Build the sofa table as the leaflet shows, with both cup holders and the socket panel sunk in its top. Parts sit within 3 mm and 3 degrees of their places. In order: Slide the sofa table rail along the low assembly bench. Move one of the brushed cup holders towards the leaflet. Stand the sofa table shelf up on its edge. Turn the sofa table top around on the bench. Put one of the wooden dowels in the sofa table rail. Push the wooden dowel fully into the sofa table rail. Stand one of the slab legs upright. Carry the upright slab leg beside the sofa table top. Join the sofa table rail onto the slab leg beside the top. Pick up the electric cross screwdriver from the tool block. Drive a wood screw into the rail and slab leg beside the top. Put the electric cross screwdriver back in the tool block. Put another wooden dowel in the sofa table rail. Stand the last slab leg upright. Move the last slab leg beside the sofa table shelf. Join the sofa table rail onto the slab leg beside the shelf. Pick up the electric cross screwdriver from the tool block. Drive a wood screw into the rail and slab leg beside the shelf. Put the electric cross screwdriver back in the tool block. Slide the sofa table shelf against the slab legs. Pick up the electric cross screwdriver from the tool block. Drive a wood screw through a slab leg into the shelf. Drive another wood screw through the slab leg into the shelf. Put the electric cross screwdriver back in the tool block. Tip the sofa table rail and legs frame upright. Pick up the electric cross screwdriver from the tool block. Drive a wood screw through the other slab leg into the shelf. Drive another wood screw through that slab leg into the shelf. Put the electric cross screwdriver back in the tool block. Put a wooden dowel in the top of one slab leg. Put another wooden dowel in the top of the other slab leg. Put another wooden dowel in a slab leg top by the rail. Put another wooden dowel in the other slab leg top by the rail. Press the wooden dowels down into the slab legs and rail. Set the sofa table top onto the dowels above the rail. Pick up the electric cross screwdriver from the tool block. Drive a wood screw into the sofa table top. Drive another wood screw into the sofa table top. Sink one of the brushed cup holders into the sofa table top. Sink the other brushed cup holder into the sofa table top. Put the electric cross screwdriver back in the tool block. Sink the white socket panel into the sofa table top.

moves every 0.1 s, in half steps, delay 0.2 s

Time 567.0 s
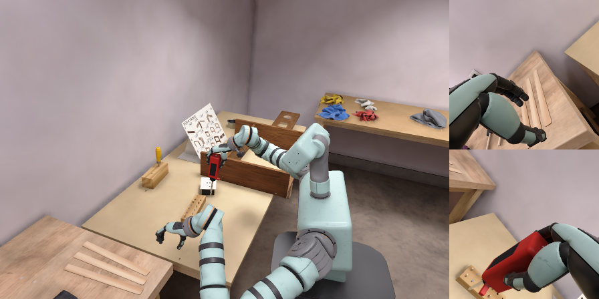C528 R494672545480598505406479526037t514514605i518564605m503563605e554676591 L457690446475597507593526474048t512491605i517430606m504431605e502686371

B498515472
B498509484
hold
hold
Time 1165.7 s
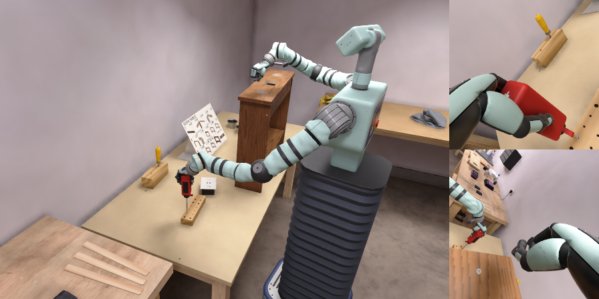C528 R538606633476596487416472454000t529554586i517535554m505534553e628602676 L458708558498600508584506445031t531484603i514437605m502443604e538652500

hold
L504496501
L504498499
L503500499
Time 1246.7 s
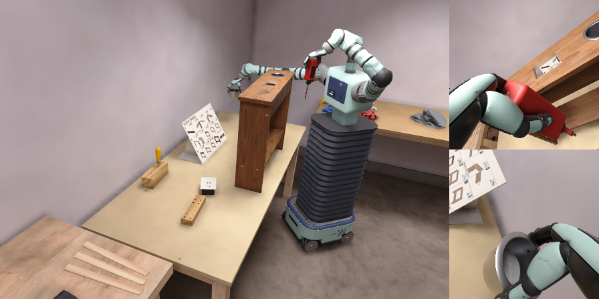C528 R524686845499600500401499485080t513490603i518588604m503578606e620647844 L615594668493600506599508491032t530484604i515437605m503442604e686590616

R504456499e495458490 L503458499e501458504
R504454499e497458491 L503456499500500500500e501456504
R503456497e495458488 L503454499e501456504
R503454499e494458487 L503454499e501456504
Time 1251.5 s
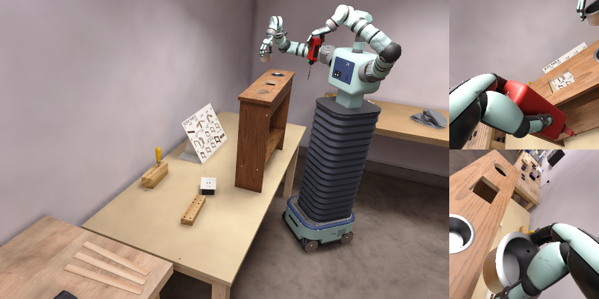C528 R567596757501600501435501424079t513491603i517588604m503577606e609594828 L614568668493600506599507491032t530484604i516437605m503442604e688561617

Rt497508501i500487503m501488499
B501503498
B502509496
B504514493
B506519490
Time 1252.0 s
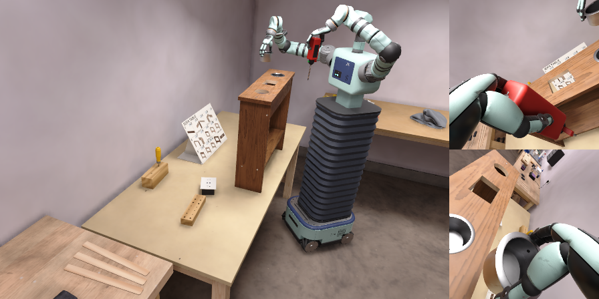C528 R567596758501600500434501425080t513490603i518588604m503578606e609594827 L614568668493600506599507491032t530484604i516437605m503442604e688561617

R504496489502500501500 B507525487
B509531485
B510535483
B511539480
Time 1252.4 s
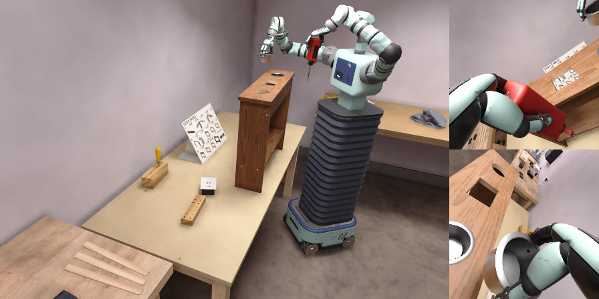C528 R567596752501600501432501427080t513490603i518588604m503578606e612594821 L612568660494600506599507488032t530484604i516437605m503442604e684561608

B513544477
B515548475
B516552473
B517556472
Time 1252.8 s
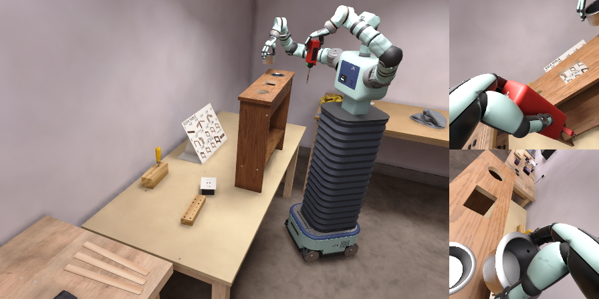C528 R569596741501600501427501432080t513490603i518588604m503578606e617594808 L607568647494600507598507481032t530484604i516437605m503442604e676561591

B518559470
B519561469
B519563468
Rt499508501i498487503 B520565467
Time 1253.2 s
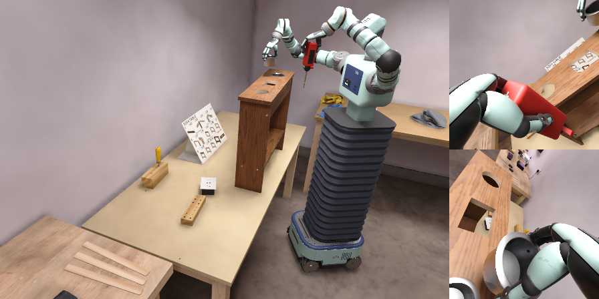C528 R569596726501600501421501439080t513490603i518588604m503578606e623594789 L599568629495600507596507472032t530484604i516437605m503442604e663561568

R504496501 B521567466
B521568465
B521568465
B521568465
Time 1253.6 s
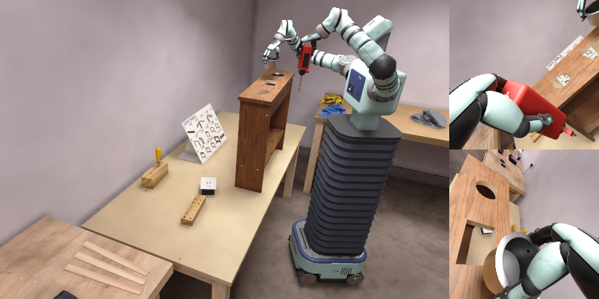C528 R568596709501600501415501447080t513491603i518588604m503578606e628594767 L587568609495600508592507462032t530484604i516437605m503442604e645561542

B521568465
B521567466
B520565467
B520564467
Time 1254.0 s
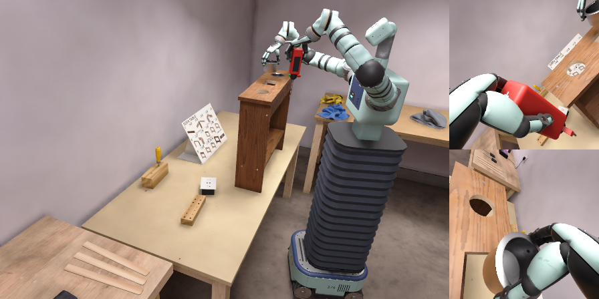C528 R565596691501600501410501457079t514491603i518588604m503577606e631594742 L573568590496600508588507453032t530484604i516437605m503442604e623561518

B519562468
B518560469
B517557471
B516553473
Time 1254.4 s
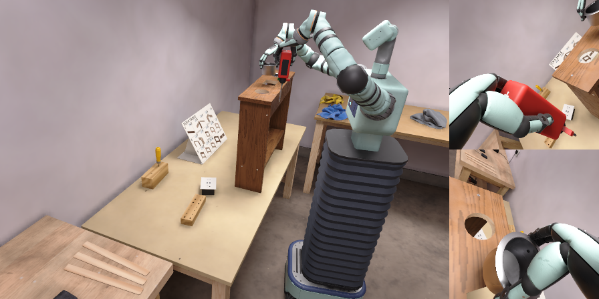C528 R560596675501600501406501466079t514491603i518588604m503577606e632594719 L558568574497600509582507444032t530484604i516437605m503442604e600561497

B515549475
B514545477
B512541479
B511537481
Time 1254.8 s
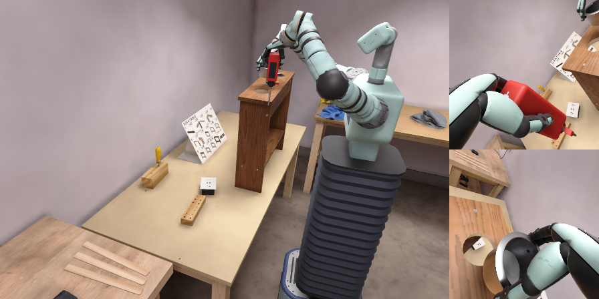C528 R555596662501600501403501474079t514491603i518588604m503577606e630594700 L544568561498600509578507437032t530484604i516437605m503442604e580561481

B509532484
B508527487
B506521489
B504516491
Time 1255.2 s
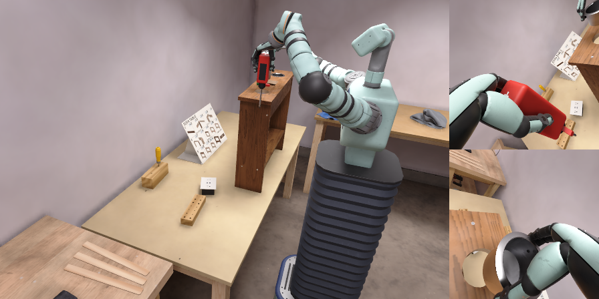C528 R551596654501600500402501479079t514491603i518588604m503577606e628594687 L535568554499600509574507433032t530484604i516437605m503442604e564561471

B503510495
B502505498
hold
hold
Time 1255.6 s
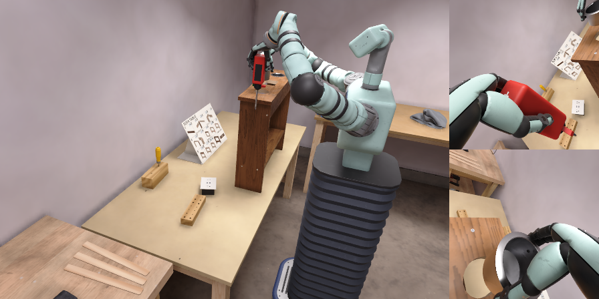C528 R549596651501600500402501482079t514491603i518588604m503577606e627594681 L531568551499600509572507431032t530484604i516437605m503442604e558561467

hold
hold
hold
R501500496
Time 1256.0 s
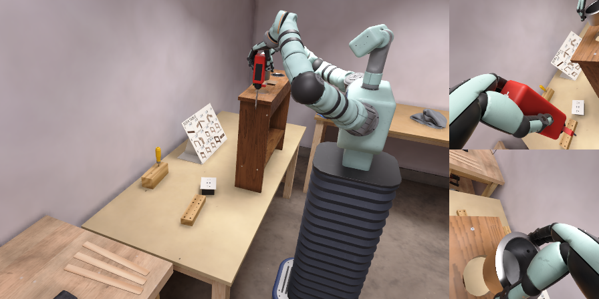C528 R550596652501600500402501482079t514491603i518588604m503577606e627594680 L531568552499600509572507431032t530484604i516437605m503442604e557561466

R503506497
R503512497
R505516497 Li500514497m501506498
R506518496502500501500
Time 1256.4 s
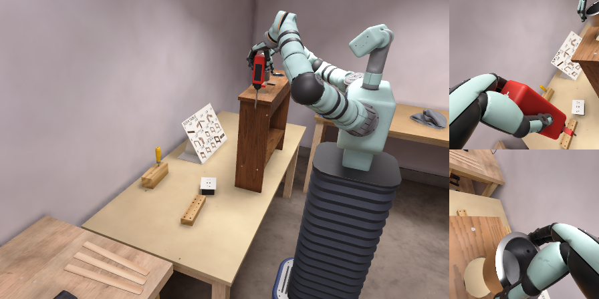C528 R550597652501600500402501482079t514491603i518588604m503577606e627595681 L531568552499600509572507431032t530484604i516437605m503442604e557561467

R506518496
R504520495
R504520493t497508501i499487503
R504520493
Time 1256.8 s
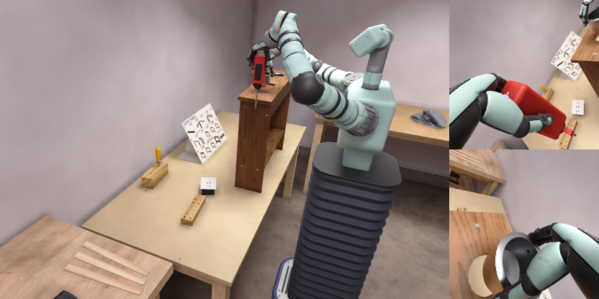C528 R550602651501600501402501482079t514491603i518588604m503577606e628598681 L531568552499600509572507431032t530484604i515437605m503442604e557561467

R504520495502500501500
R503520497
R504518495
R504512495
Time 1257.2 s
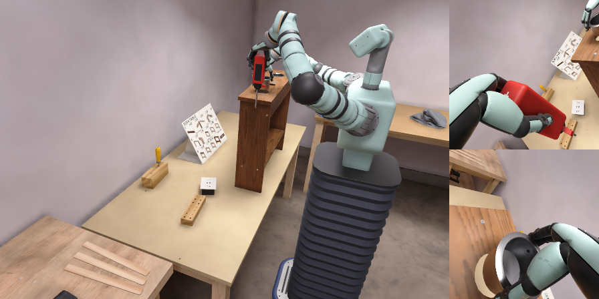C528 R550608650501600502402501482080t513491603i518588604m503578606e629601682 L531568552499600509572507431032t530484604i515437605m503442604e557561467

R503506497
R503502499
hold
hold
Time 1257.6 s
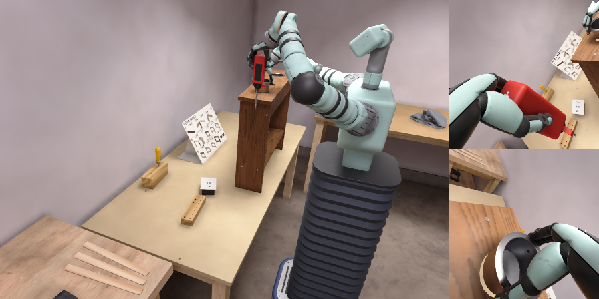C528 R550611650501600502402501482080t513490603i518588604m503578606e630603682 L531568552499600509572507431032t530484604i515437605m503442604e557561467

R504498499
R504500499502500501500
R504502499
R504504499
R503504499
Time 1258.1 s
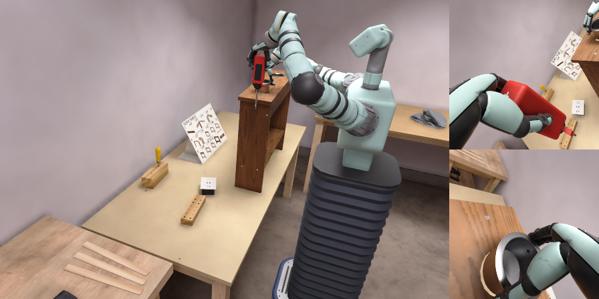C528 R550612650501600503402501482080t513490603i518588604m503578606e630603682 L531568552499600509572507431032t530484604i515437605m503442604e557561467

R503504499
R503504499
R503504499
R503502499
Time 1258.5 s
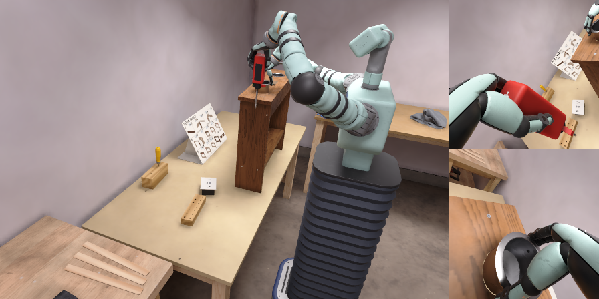C528 R550613650501600503402501482080t513490603i518588604m503578606e630604682 L531568552499600509572507431032t530484604i515437605m503442604e557561467

R504502499
hold
hold
R503496499
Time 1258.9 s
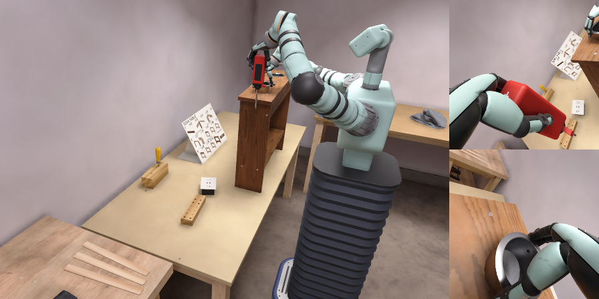C528 R551615650501600503402501482080t513490603i518588604m503578606e631605682 L531568552499600509572507431032t530484604i515437605m503442604e557561467

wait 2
R501498496
hold
R503502499e493514496
R503508499e495518496
R503512497e502508501
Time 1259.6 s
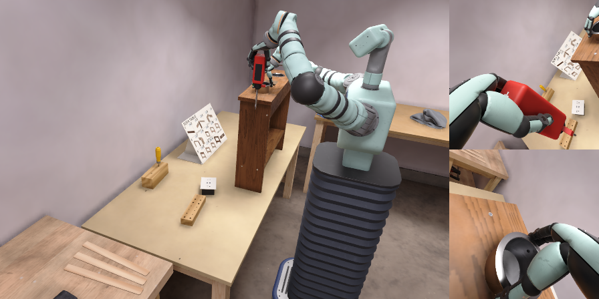C528 R550615650500600503402501482080t513490603i518588604m503578606e631605682 L531568552499600509572507431032t530484604i515437605m503442604e557561467

R503512499e504506501
R503508499e497512497
R503504499e497510497
Re500502500
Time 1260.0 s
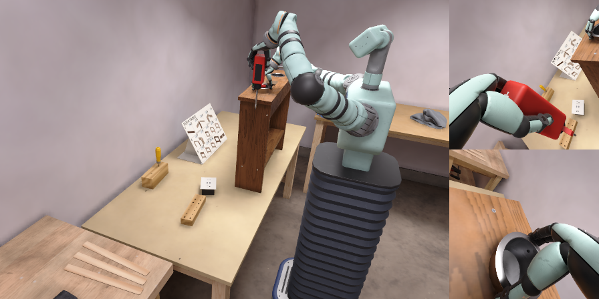C528 R550618650501600503402501482080t513490603i518588604m503578606e631608682 L531568552499600509572507431032t530484604i515437605m503442604e557561467

R503498497
hold
hold
Rt499506501i499490502m501491499
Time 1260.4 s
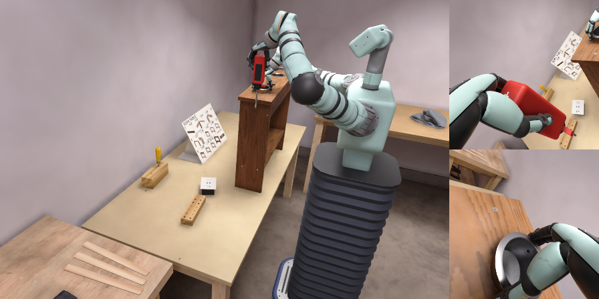C528 R550619650501600503402501482080t513490603i518588604m503578606e631609682 L531568552499600509572507431032t530484604i515437605m503442604e557561467

Rt500502500i500497501m500497500
Rt500499500i500501500m500501500
Ri500501500m500501500
Rt499499500i500501500m500502500
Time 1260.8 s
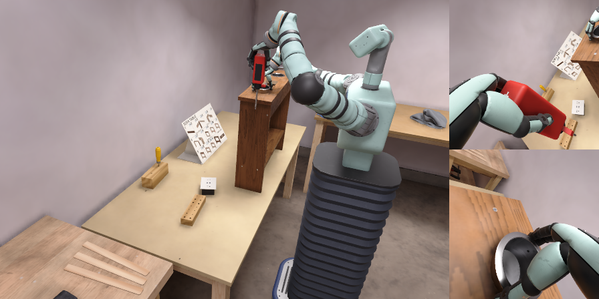C528 R550619650501600503402501482081t514490603i518589604m503578606e631609682 L531568552499600509572507431032t530484604i515437605m503442604e557561467

Rt500499500i500501500m500502500
Rt500497499i500504499m500508500
Rt500494497i500507496m500516497
Rt498492495i500510493m500521492
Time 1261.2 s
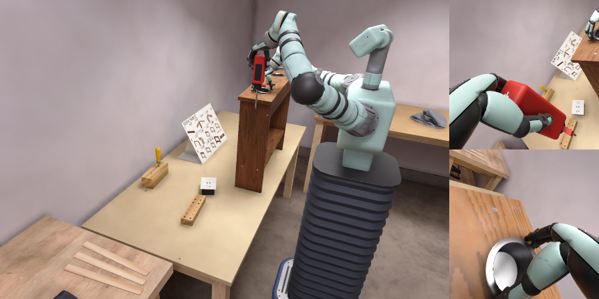C528 R550619649501600503402501482081t513487602i518592603m503581606e631609682 L531568552499600509572507431032t530484604i515437605m503442604e557561467

Rt499494496i500507495m500513493
Rt500498498i500504496m500505496
hold
Ri500501498m500499500
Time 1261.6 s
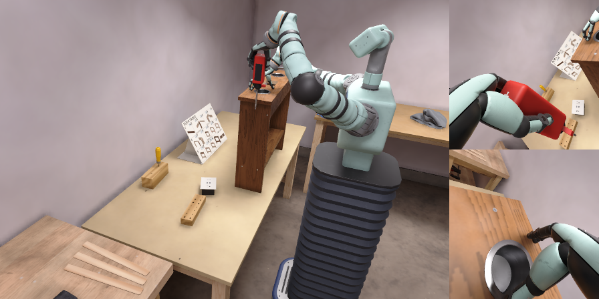C528 R550619649501600503402501482081t512479598i518598600m503601599e631609682 L531568552499600509572507431032t530484604i515437605m503442604e557561467

Ri500501499
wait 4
R504498499
hold
hold
R503486499
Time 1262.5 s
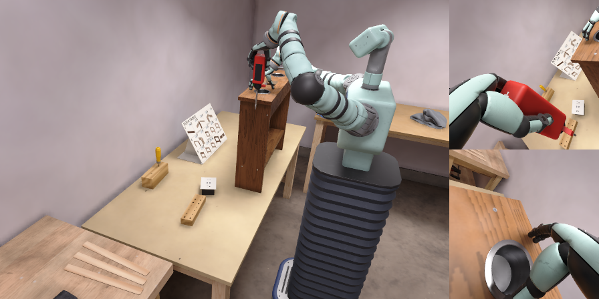C528 R550619650501600503402501482081t513479598i518599598m503600599e631609682 L531568552499600509572507431032t530484604i515437605m503442604e557561467

R503474499
R505460497
R512446495
R528436490
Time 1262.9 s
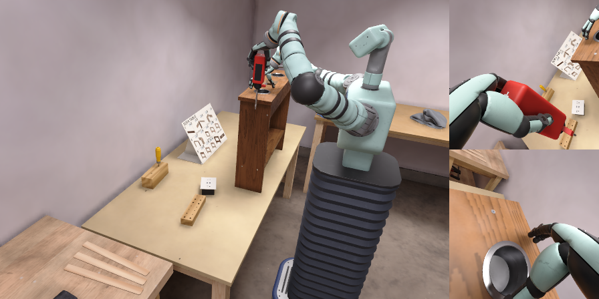C528 R550617650501600503402501482081t513479598i518599598m503600599e631607682 L531568552499600509572507431032t530484604i515437605m503442604e557561467

R543434484
R543446484
R533462488
R520480492
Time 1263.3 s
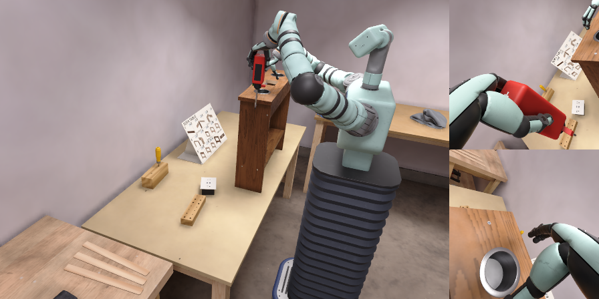C528 R555604648500600503402501482081t513479598i518599598m503600599e633598683 L531568552499600509572507431032t530484604i515437605m503442604e557561467

hold
hold
hold
R503496499
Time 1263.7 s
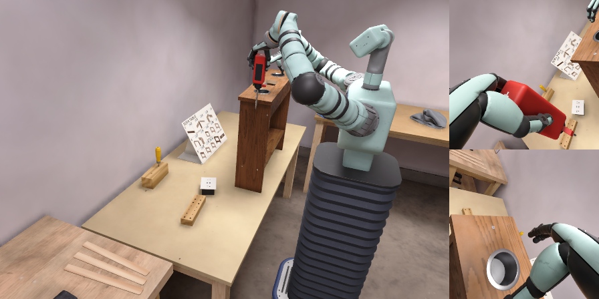C528 R560599646500600503402501482081t513479598i518599598m503600599e635594683 L531568552499600509572507431032t530484604i515437605m503442604e557561467

B501501495
B502503485
B503505475
B505507465
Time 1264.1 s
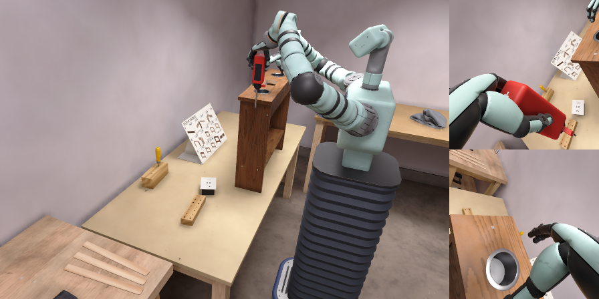C528 R560599646501600503402501482081t513479598i518599598m503600599e635593683 L531568552499600509572507431032t530484604i515437605m503442604e556561467

B506508456
B507510448
B508512440
B509512434
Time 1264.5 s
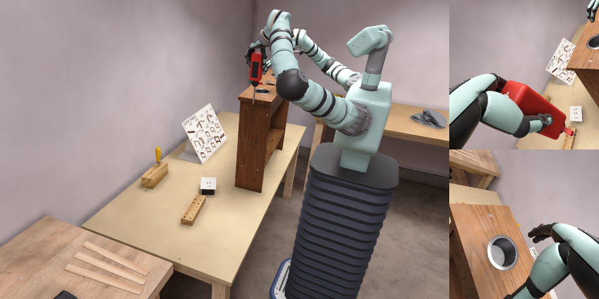C528 R567599653501600503400501493081t513479598i518599598m503600599e646594681 L529568562500600509564507424032t530484604i515437605m503442604e545561475

B510513430
B511514426
B511514423
B511514422
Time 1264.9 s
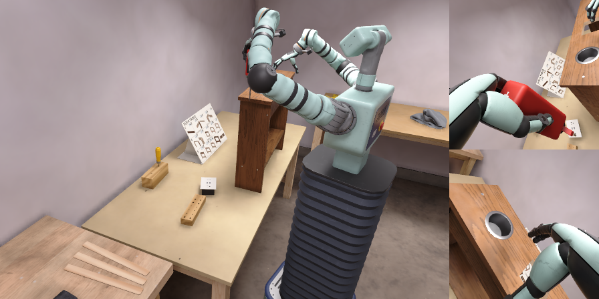C528 R583599662501600502401501513081t513479598i518599598m503600599e666594675 L527568581501600509548507412032t530484604i515437605m503442604e525561492

B511515423
B511514426
B510513430
B509512435
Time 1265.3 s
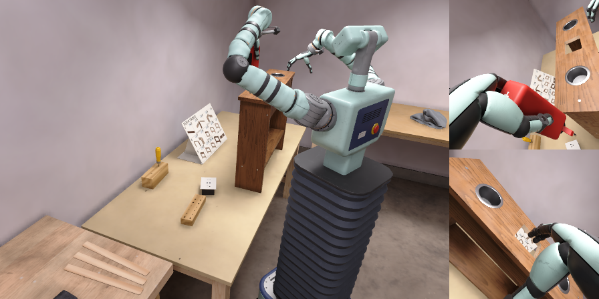C528 R603599669502600502407501536081t513479598i518599598m503600599e687594662 L529568604504600508525507404032t530484604i515437605m503442604e507561518

B508511440
B507510448
B506509456
B505507466
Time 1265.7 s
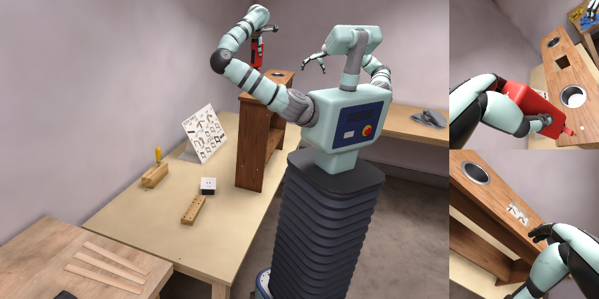C528 R622599671502600502416501555081t513479598i518599598m503600599e702593647 L536568623505600507505507400032t530484604i515437605m503442604e496561543

B504505475
B502502485
hold
hold
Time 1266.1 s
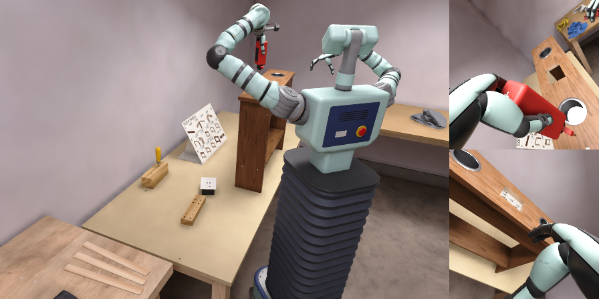C528 R631599671502600501423501564081t513479598i518599598m503600599e709593638 L541568632506600507494507400032t530484604i515437605m503442604e493561558

hold
hold
hold
hold
